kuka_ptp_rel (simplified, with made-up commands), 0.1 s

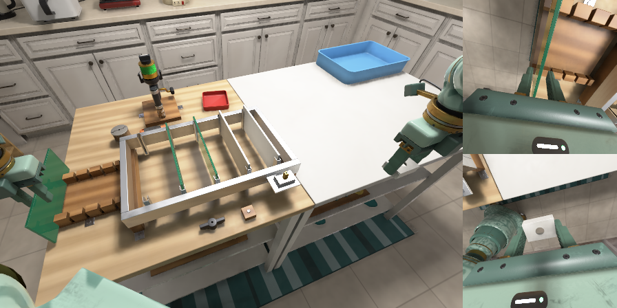R joints 103 40 -98 89 127 -104 41, 528 -246 183, 1 0 -100, 64 -77 1, 55. L joints 81 115 -98 117 108 -79 65, 222 536 97, 1 1 -100, 64 -77 0, 27. Torso joints 326. Base. Camera 132 6 543, 63 23 -74, 33 -94 -1

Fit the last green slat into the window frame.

R: GRIP(45.1)
L: PTP_REL {A1 -0.02, A2 0.03, A3 -0.10, A4 -0.02, A5 -0.08, A6 0.15, A7 -0.10}
